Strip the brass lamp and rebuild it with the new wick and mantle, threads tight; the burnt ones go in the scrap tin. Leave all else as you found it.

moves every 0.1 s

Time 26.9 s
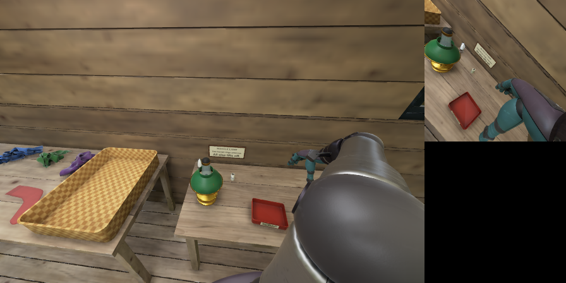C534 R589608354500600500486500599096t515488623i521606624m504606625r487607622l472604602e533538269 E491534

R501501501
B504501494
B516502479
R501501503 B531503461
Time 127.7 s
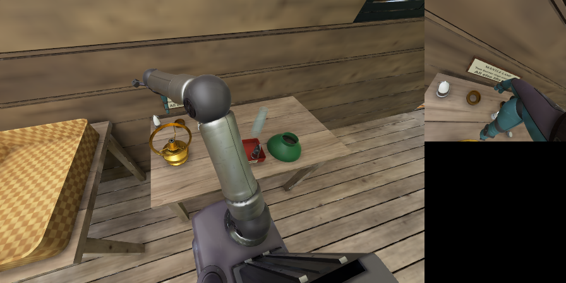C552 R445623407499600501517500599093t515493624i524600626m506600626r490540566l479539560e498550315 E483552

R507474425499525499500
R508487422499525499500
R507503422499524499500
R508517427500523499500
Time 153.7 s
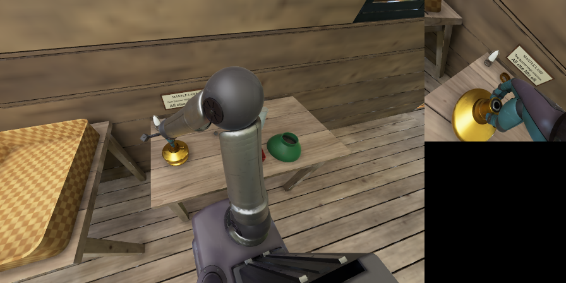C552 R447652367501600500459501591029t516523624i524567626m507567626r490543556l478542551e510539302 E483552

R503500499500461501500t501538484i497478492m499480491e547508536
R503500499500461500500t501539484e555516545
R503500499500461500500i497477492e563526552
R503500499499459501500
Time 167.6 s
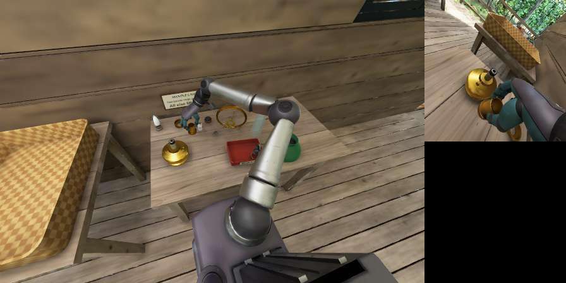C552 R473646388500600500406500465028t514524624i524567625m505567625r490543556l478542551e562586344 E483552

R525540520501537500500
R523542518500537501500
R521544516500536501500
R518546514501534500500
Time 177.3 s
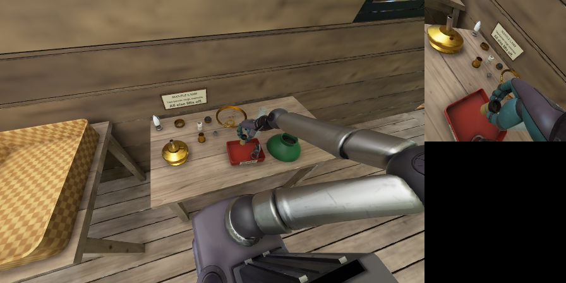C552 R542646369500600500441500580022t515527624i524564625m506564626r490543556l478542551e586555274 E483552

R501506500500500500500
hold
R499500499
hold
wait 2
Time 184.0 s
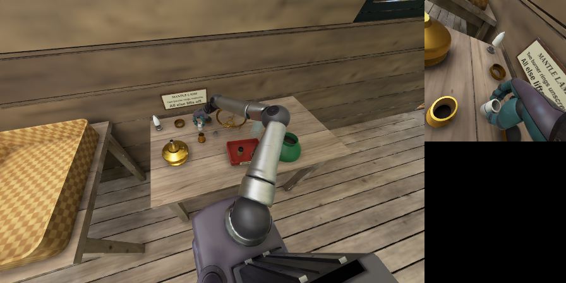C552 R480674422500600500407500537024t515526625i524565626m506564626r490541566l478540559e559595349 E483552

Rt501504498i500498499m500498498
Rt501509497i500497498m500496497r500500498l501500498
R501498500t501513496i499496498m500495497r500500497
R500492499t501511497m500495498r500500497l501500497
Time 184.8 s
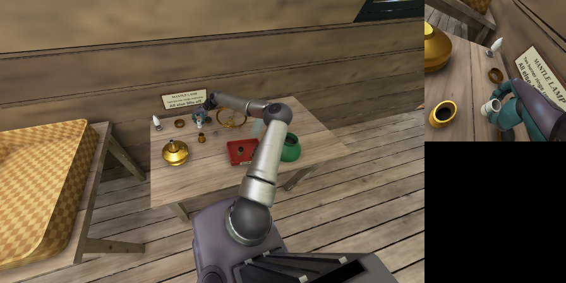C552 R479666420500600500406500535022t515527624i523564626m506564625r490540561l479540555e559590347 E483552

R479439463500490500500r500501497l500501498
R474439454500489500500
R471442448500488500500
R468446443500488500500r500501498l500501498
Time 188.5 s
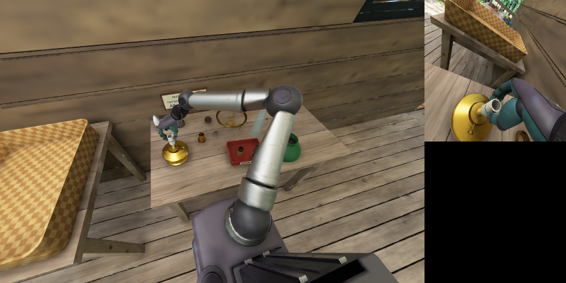C552 R447644367500600496400500499022t515527624i523564626m506564625r490543556l478542551e553569339 E483552

R501527499
R501519499
R501510499i499494498m500496500
hold
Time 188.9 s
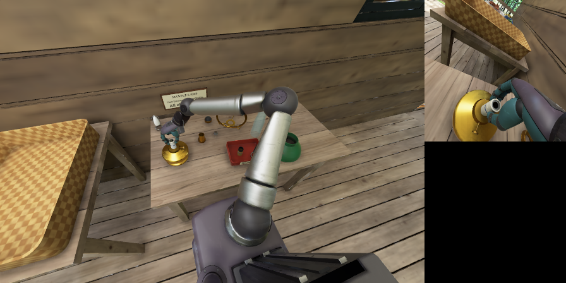C552 R447652367500600496400500499022t515527624i523564626m506564625r490543556l478542551e552572341 E483552

hold
hold
Rt500505499i500497499m500498499
R501500500500499500500t500501500i500500501m500500499
Rt500498500i500502500m500502500
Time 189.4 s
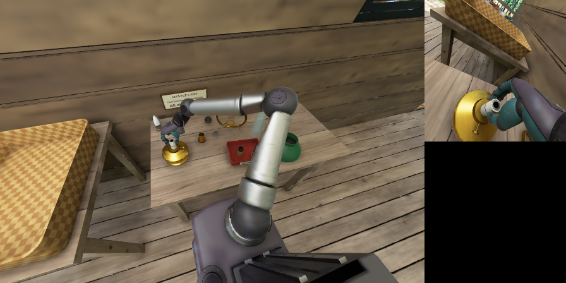C552 R447652367500600496400500499023t515526624i524565626m506564626r490543556l478542551e552572341 E483552

R500499499t500496500i500504500m500504500
R500493499t500490500i500512499m500513500r500499502l500499501
R500485499t500485500i500517500m500518500r500497503l501497503
R501472500t500489500i500513500m500513500r500498506l501498505e504494494
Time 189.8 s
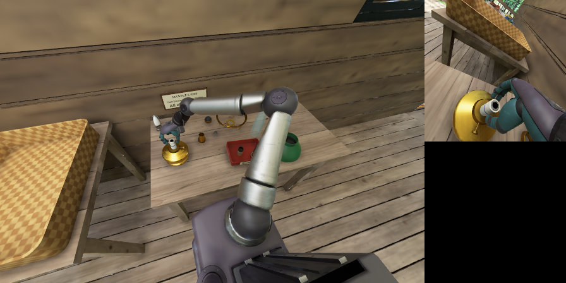C552 R447650367500600496400500498046t515516624i524577625m506577626r490541558l478540552e552572340 E483552

R504462502i500506500
R512458508500502500500r500500503l500500502
R522461517501505500500r500500502l500501503
R536474528501508500500r500500502
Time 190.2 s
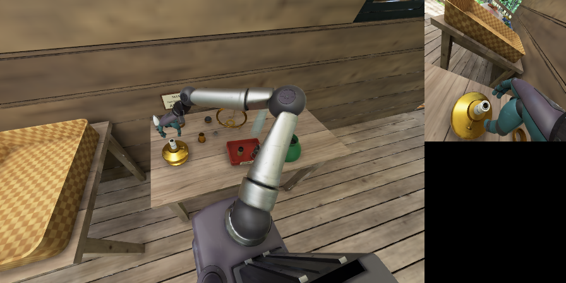C552 R450638370500600496400500500057t515511624i524583626m506583626r490540563l478539557e555568337 E483552

R548489539501510500500r500500502l500500502
R556508546501511499500r500500502l500500501
R558523547501511499500r500500502
R556537545502511499500l501500501e527522501
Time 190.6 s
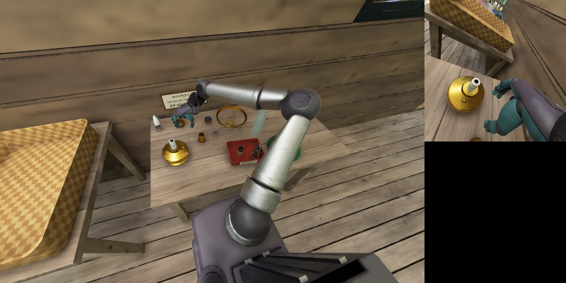C552 R467638384500600498401500512057t515510624i524583626m506583626r490540565l478540559e564569333 E483552

R551547540502511500500
R541555532502511500500
R529558523502509500500
R516551512
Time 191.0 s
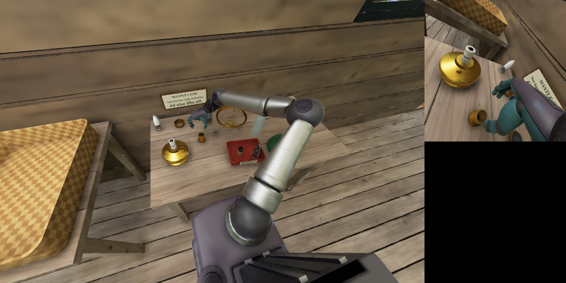C552 R482655396499600499403500524057t515510624i524583626m506583626r490540566l479539559e571578335 E483552

R508539505501503499500
R502522500
hold
hold
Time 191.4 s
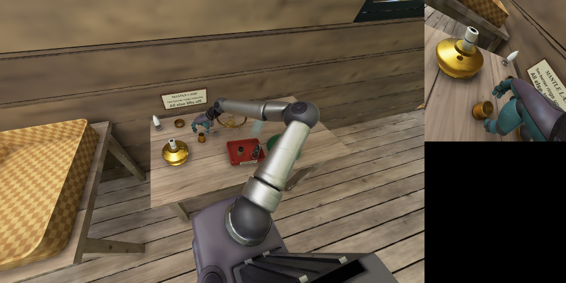C552 R484665397500600500404500527057t515510624i524583626m506583626r490540566l479539559e571582337 E483552

R500500499
hold
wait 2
R500506499
R500513498
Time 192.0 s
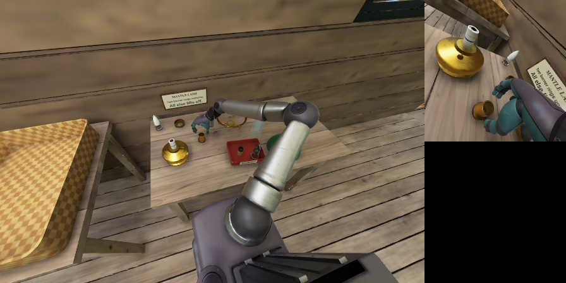C552 R484666397500600500404500527057t515510624i524583626m506583626r490540566l479539559e571582337 E483552

R500520498
R500522498
R500520499
R500515499
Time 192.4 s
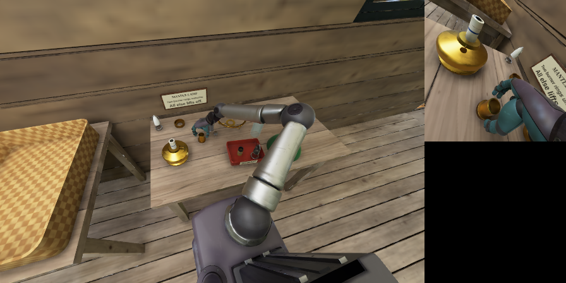C552 R483674397500600500404500527057t515510624i524583626m506583626r490540566l479539559e571585339 E483552

R500509499
hold
hold
hold
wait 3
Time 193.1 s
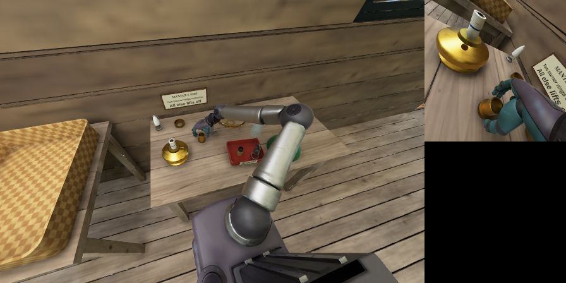C552 R483675397500600500404500527057t515510624i524583626m506583626r490540566l479539559e571586340 E483552

R501499500500499500500t500512500i500488500m500488500
Rt500513500
Rt500511500i500488500m500487499
R500499499t500510500
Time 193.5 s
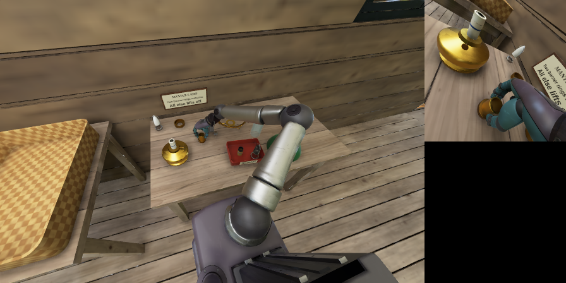C552 R484675397500600500403500526033t515522624i524570626m506570626r490540566l479539559e571587340 E483552

Rt500505500m500494500
Rt501513497i499492498m500493498r500500499l500500499
Rt503529490i498484495m499485494r500500497l500500497
R500499499500499500500t505542481i497478492m499479490
R500493499r500500497l500500497
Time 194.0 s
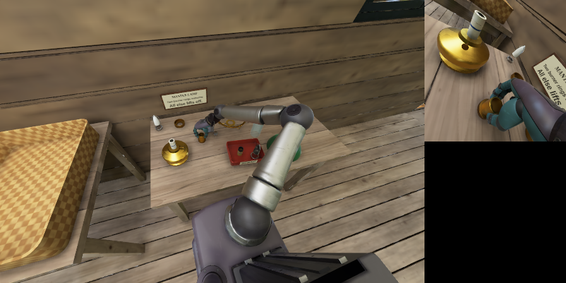C552 R484675397500600500403500526028t515525624i524568625m506568625r490540564l479540557e571587340 E483552

R500484499500498500500t505542481i496475492m499477490r500500497
R499471499500493500500r500500497l501501498e505498496
R498461498500486500500i497475491r500500497l501501498
R496454496500477500500t505540482i498476492m500479491r500500497l500501498
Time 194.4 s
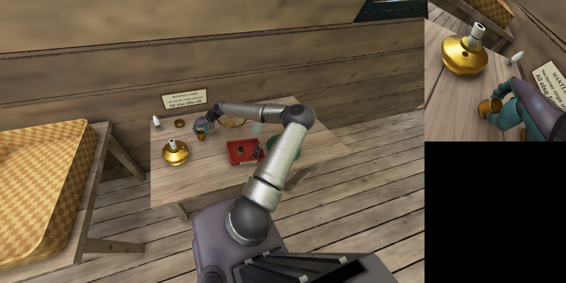C552 R483668397500600500402500519028t515525624i524568626m505567625r491540560l479540554e572586339 E483552

R494452494500469500500t505538484i498478493m500480492l500500498
R491452491500464500500t504535486i497480493m500482492r499501498l500500498
R488452489500462501500t504533488i496481494m499483493l500501498
R484454485500462501500t504531488i496483494m499484493
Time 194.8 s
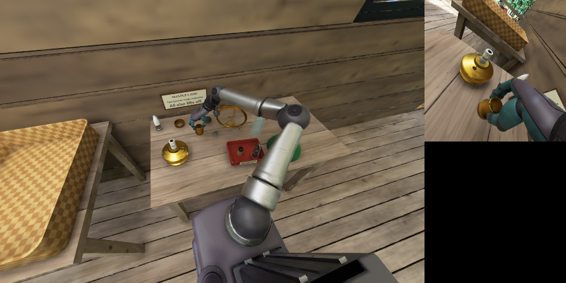C552 R481652395500600501402500481028t514524624i525568626m507568626r490541557l479541552e569588342 E483552

R480456482500462500500t504529490i496483495m499484494r500501499
R476460479500462500500i497484495m500485494e461501519
R473464477499462499500t504532488i497482494m500484493r500502499e455501519
R470470474499462499500e453502517
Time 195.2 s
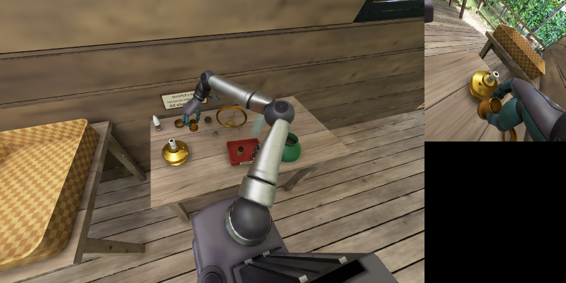C552 R473638388500600501420500440029t515524624i524568626m506567625r490542556l478542551e557588347 E483552

R468474472500462499500t504534487i498481494m499483493
R466479469500461500500t504537485i497480493m499482492
R465484468500462500500
R463491467500462500500i497480493
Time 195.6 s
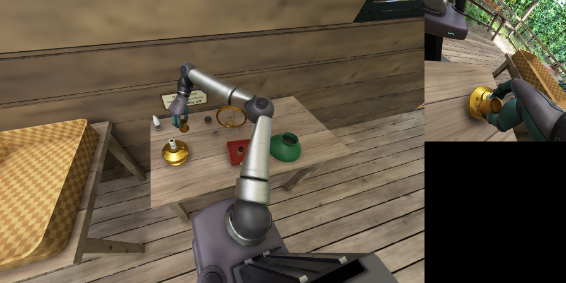C552 R462630379500600500454500411028t515524624i524568626m506567625r490543556l478542551e541588352 E483552

R463496468500464500500
R465504470500470500500
R470510474500478500500
R481515482500488499500e479512503
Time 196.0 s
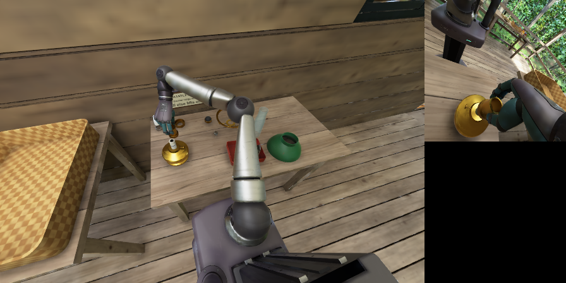C552 R450631369500600500489500401028t514524624i525567626m506567625r490543556l478542551e525589353 E483552

R491517490e490512504
R498513496
Rt505536486m499482493
R501501499500500501500
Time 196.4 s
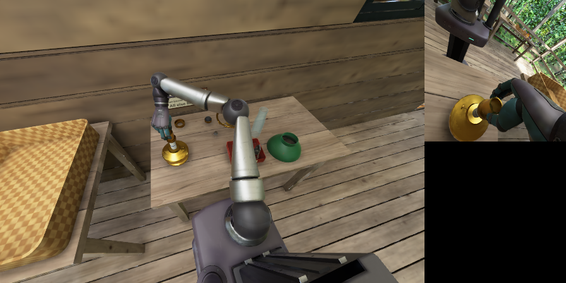C552 R447636367501600500494500400028t515524624i525567626m506567625r490543556l478542551e523592354 E483552

hold
hold
Rt505534487i497481494m499483493
hold
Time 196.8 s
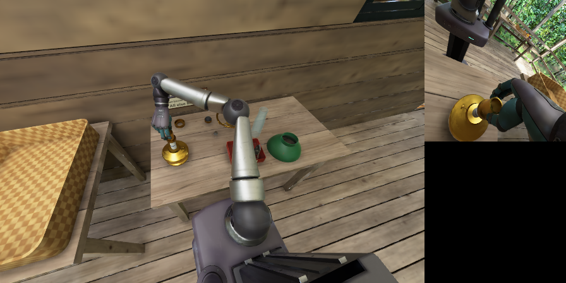C552 R447636367500600500494500400028t515524624i525567626m506567626r490543556l478542551e523592354 E483552

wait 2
Rm500484493
Rt504533488
R502499499
hold
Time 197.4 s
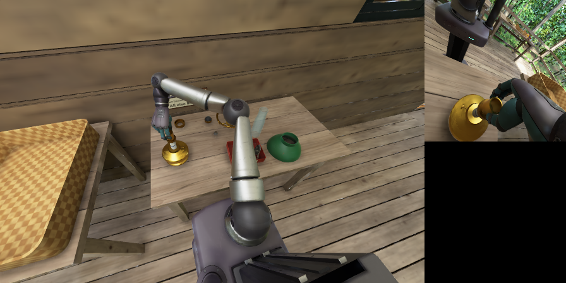C552 R447636367500600500494500400028t515524624i525567626m505567625r490543556l478542551e523592354 E483552

hold
hold
R501502499499500499500
R501505499
R500507499
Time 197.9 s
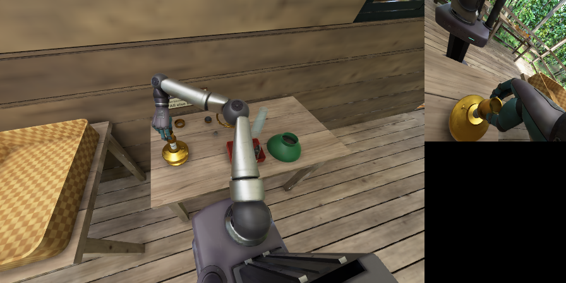C552 R447637367501600499494499400028t515524624i525567626m505567625r490543556l478542551e523592355 E483552

R500506499500500499500
R501506499
R501505499
hold
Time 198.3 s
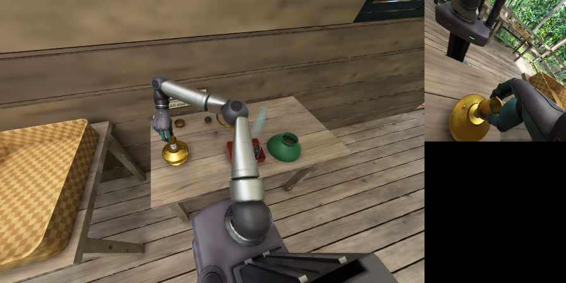C552 R447639367502600499494500400028t515524624i525567626m505567625r490543556l478542551e523593355 E483552

hold
hold
hold
R501510500
R501520500
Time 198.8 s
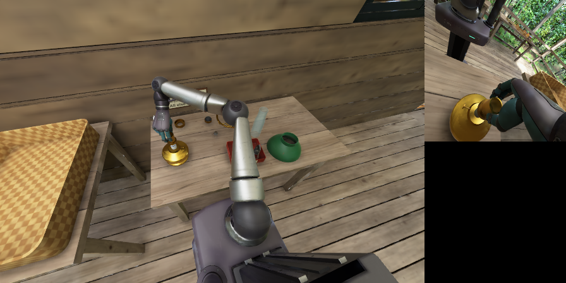C552 R447641367502600500494500400028t515524624i525567626m505567625r490543556l478542551e522594355 E483552

R502529499
R501530499
R502525499
R501518499500501501500
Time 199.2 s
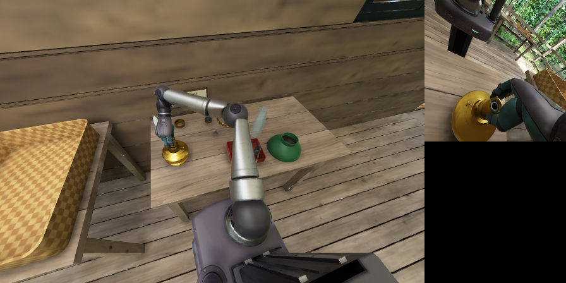C552 R447651366502600499494499400028t515524624i525567626m505567625r490543556l478542551e523597356 E483552

R501510500500507501500
R501504500501516502500e519503501
R502501500501528501500e530499500
R502501500501538501500
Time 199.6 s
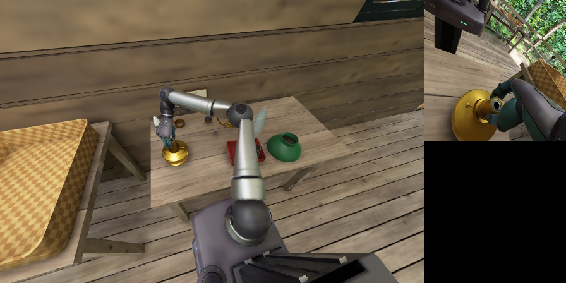C552 R447652367500600500474500404028t514524624i525567626m505567625r490543556l478542551e528598357 E483552

R502501500500546500500
R502501500500551500500
R502501500500554500500e549478485
R502501500500555501500
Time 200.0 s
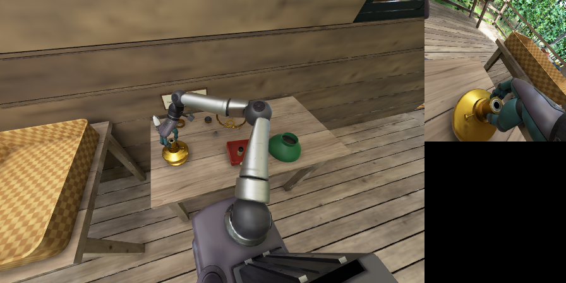C552 R447652367501600500425501434028t514524624i525567626m505567625r490543556l478542551e543593353 E483552

R502501500500555501500
R502501500500555501500
R502501500500554500500
R502501500500553500500
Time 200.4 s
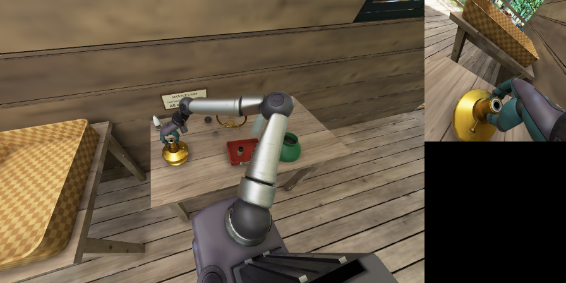C552 R447652367501600500400501490028t514524624i525567626m505567625r490543556l478542551e553578344 E483552

R502501500500552500500t506533488i495481494m501484494
R502502500501551500500
R503502499501549500500
R503502499501546500500t506534487
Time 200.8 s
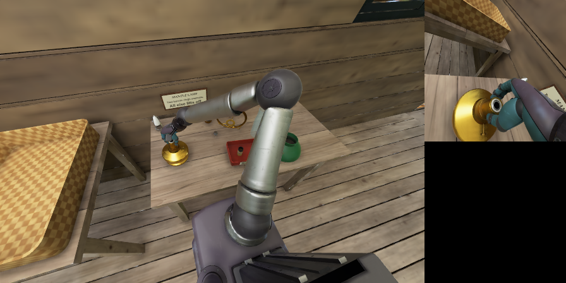C552 R447653367501600500411501546029t514524624i523567626m507567625r490543556l478542551e539552327 E483552

R503501500501540500500t506536486i498480493e429458437
R503501500500535500500
R503501500500531500500t506537485i497479493m499483493
R503500499500530500500
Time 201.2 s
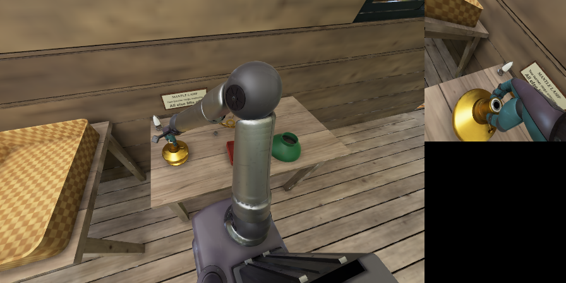C552 R447652367500600499436501577028t515524624i524567626m507567625r490543556l478542551e518541308 E483552

R503500499501530500500
R503500499501531500500
R503500499501535500500
R502500499500540499500
